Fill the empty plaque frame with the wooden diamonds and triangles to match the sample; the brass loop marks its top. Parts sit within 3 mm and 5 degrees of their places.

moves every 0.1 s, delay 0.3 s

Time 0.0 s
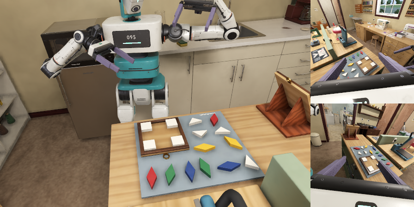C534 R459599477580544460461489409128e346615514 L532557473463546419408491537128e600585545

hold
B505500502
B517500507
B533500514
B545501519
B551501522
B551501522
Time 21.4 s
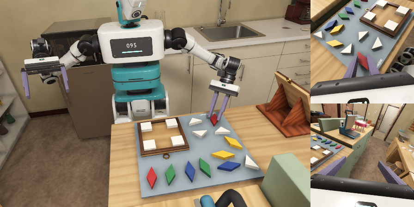C534 R389599420536544418411489456128e337625517 L560657443467582454419500559034e585630544

hold
L500491500
L499482499500499500500
L496476494500496500500
L493474488500492500500
L488479483500488500500
L484487479500484500500
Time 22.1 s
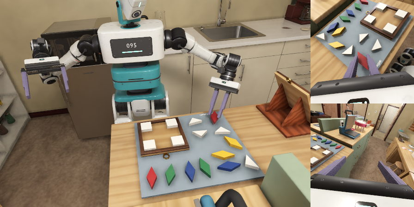C534 R389599421536544418411489456128e337625517 L560650442468582453418500557034e587627541

L482492479499483500500
L482494481499483501500
L482495484499483501500
L483497486499483500500
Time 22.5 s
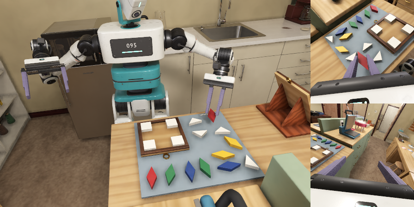C534 R389599420535544418411489456128e337625517 L552643432482582446406501534034e594619532

L484498487500483500500e497503462
L482498488500483501500
L480498488500483501500
L481498489499482500500e475521451
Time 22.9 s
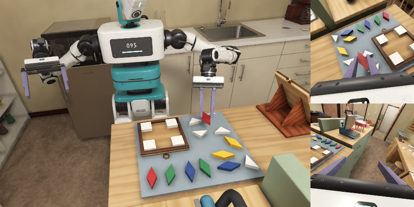C534 R389599421535544418411489456128e337625517 L546642427495582443401501511034e596613518

L481499491500482500500e475512453
L480500492500483500500e475506455
L480500493500483500500e474501457
L479500494500483500500e480484458
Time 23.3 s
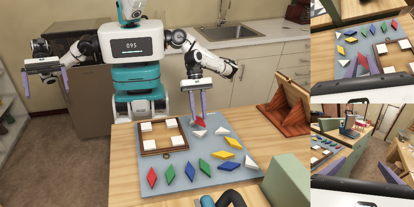C534 R389599420535544418411489456128e337625517 L537641422510582444401500483034e585623496

L479501495500483500500e489462459
L480502497500483501500e489451461
L481503498501482501500e483452463
L481503498501482501500e478457467
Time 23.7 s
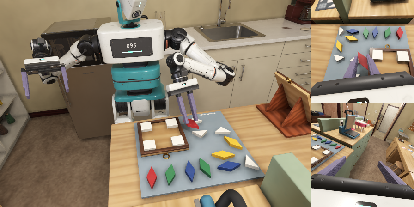C534 R389599420535544417411489456128e337625517 L528641419525582448410501457034e576615477

L480504498500482501500e473464471
L480505499500483501500e469473475
L482506499500484500500e471481480
L484508499500486500500e474490485
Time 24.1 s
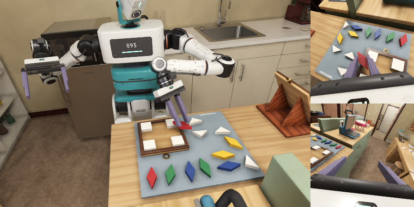C534 R389599420535544417411489456128e337625517 L519643418539582457425501434034e566596462

L489510499500491501500e482494491
L494511500500496501500e491498496
L498508500e498498499
L499504500e498494499
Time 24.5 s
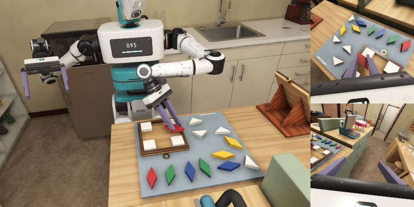C534 R389599420535544418411489456128e337625517 L512647418547582467441501419034e555590455

L500501500500500500500
hold
hold
hold
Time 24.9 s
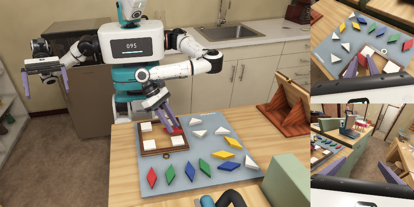C534 R389599420536544418411489456128e337626517 L512649418547582467441501419034e554589454

L499503500500499500500
L498505500e495496498
L498506500e495492498
L499505500e497495499
L499505499e498494499
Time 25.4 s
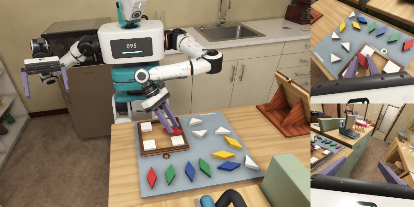C534 R389599420536544418411489456128e337625517 L511650418547582467442501419034e553588454

L498503498e496494498
L497501498e497494499
L497501498e497493499
Re500499502 L498503499e496494499
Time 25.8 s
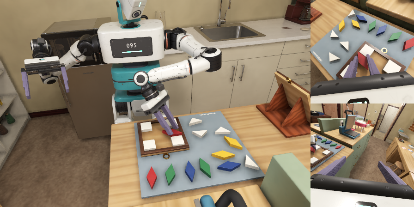C534 R389599420536544418411489456128e337625517 L511652417547582467442501419034e552585453

L500506500e497496499
L501506500e499495500
L500505500e499494500
hold
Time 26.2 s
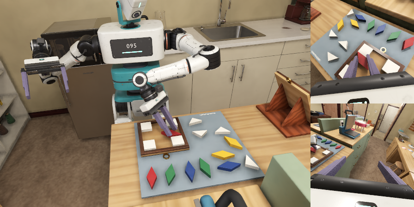C534 R389599421536544418411489456128e337625518 L510654417547582467442501419034e550583453

hold
hold
L500501500500500500514
L500501500500500500506
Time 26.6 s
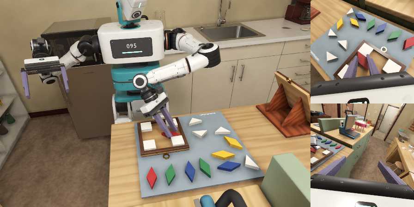C534 R389599421536544418411489456128e337625517 L510654417547582467442501419034e550581453

hold
hold
hold
hold
hold
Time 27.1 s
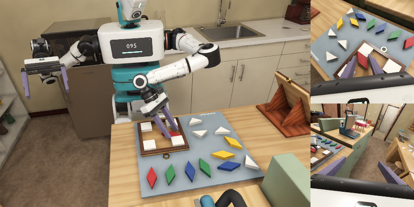C534 R389599420536544418411489456128e337625517 L510655417547582467442501419040e550581453

hold
L500492500e498490500
L503483499500499500508e501479502
L513480493e509478506
L525481486500498499500e518487509
L535485481500497499500e522492511
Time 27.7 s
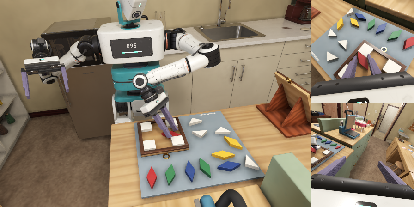C534 R389599420536544418411489456128e337625517 L510651417547582467442501418040e550577453

L540489478499497499500
L541493477499497499500
L541496477499497499500
L542498477499497499500
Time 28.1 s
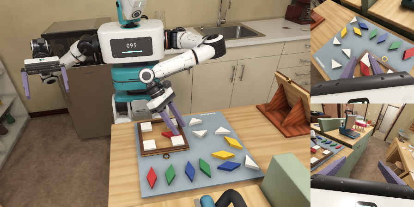C534 R389599420536544418411489456128e337625517 L525644409549581469445501416048e559572458

L541500478499497499500
L541503478498497498500
L540506478498497498500
L535509481499498499500
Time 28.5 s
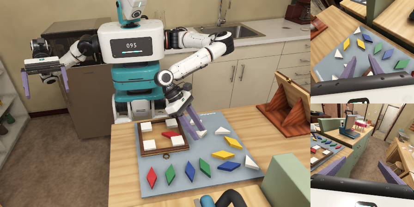C534 R389599420536544418411489456128e337625517 L541643400551580470449501414048e567573462

L528511485499499499500e504505502
L516512491499499499500e501504500
L506511496e499503499
L501507499e499503499
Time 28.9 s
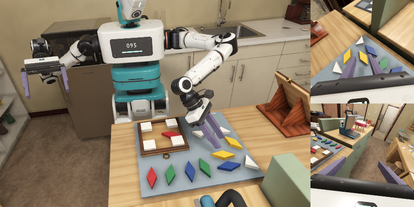C534 R389599420536544418411489456128e337625517 L557646391554579471453501412048e570576464

L500503499
hold
hold
hold
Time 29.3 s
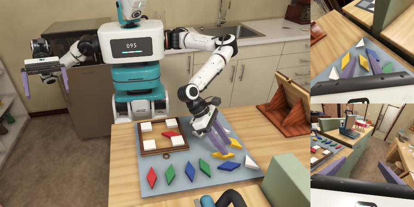C534 R389599420536544418411489456128e337625517 L560650389555578471453500412048e570577464

L499506500
L499512499500499501500
L499513499
L498511500500500500500
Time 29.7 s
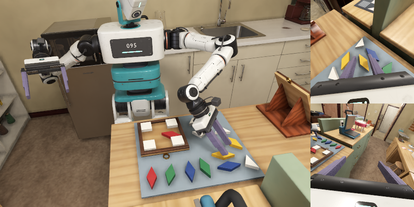C534 R389599421536544418411489456128e337625517 L560652389555579471453500412048e570578464

L499508500
L500504499
hold
hold
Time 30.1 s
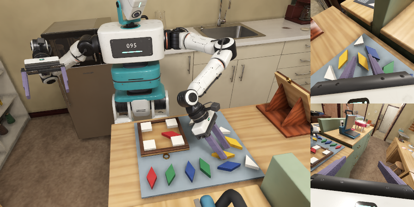C534 R389599420536544418411489456128e337625517 L560656388555579472454500411048e569580463

L500500500500500500482
hold
hold
hold
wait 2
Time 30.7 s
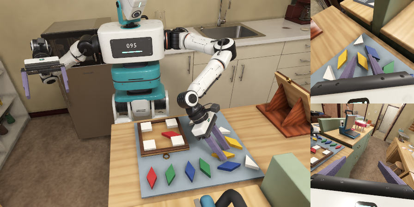C534 R389599420536544418411489456128e337625517 L560657388555579472454500411036e569580463

hold
L500500500500500500494
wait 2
L500491501
L499482501500501500500
L494475501500504500500
L489474503500508500500
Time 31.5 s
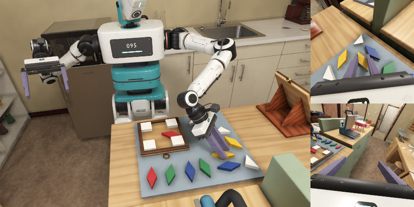C534 R389599420536544418411489456128e337625517 L560654388555579471454500411034e569580463

L483480504500512500500
L479488505500516500500
L477493505500518500500e507490508
L476494505501518500500e507491508
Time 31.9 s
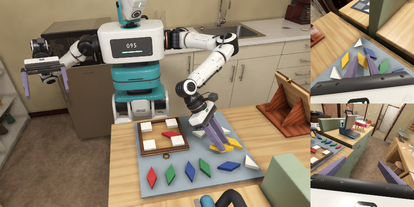C534 R389599421536544418411489456128e337625517 L555645390551579465443500418034e572575466

L476496506501517500500
L477497506500517500500
L477498506500518500500
L476498505500518501500
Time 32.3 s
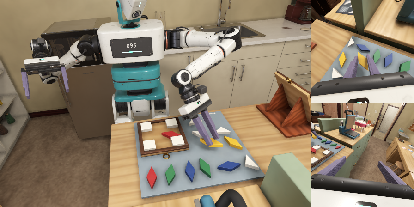C534 R389599420536544418411489456128e337625517 L545642392540579453423500436034e575572469

L476498506500518501500
L476499506500517500500
L476499506500517500500
L476499506501518500500
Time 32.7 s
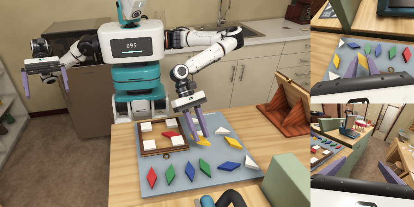C534 R389599420536544418411489456128e337625517 L533641395523579443407500463034e579572473

L476499506501518500500e505497506
L476500506500518500500e504498505
L476501507500518500500e505501505
L476502507500517501500e505501505
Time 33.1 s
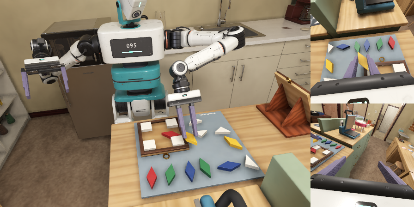C534 R389599420536544418411489456128e337625517 L523641398509579439401501486034e581571475

L476502507500517501500
L476502506500518500500
L476503507500518500500
L476503507500518500500
